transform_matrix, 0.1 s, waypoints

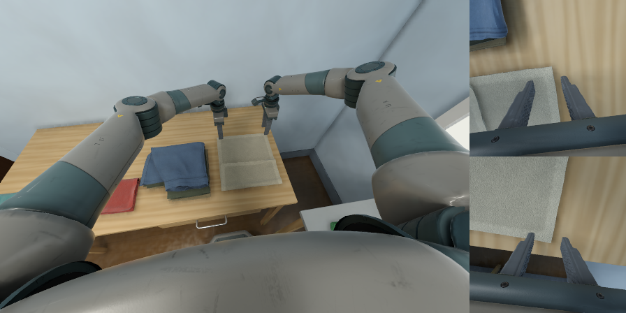R 705 -275 852, -5 0 -100, 100 -2 -5, 49. L 711 -20 852, -5 0 -100, 100 -2 -5, 49. Base. Head -9 57. Camera 127 -12 1523, 53 -8 -84, -15 -99 0
right matrix: 0.019 0.999 -0.050 0.705 1.000 -0.019 0.002 -0.275 0.001 -0.050 -0.999 0.852; gripper: 0.049
left matrix: 0.024 0.998 -0.050 0.711 1.000 -0.024 0.005 -0.020 0.004 -0.050 -0.999 0.852; gripper: 0.049
base: 0.000 0.000 0.000
head: -0.151 1.001

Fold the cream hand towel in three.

right matrix: 0.020 0.998 -0.052 0.700 1.000 -0.020 0.000 -0.275 -0.001 -0.052 -0.999 0.832
left matrix: 0.023 0.998 -0.052 0.711 1.000 -0.023 -0.002 -0.020 -0.003 -0.052 -0.999 0.832
base: 0.001 0.000 0.000
head: -0.147 0.997
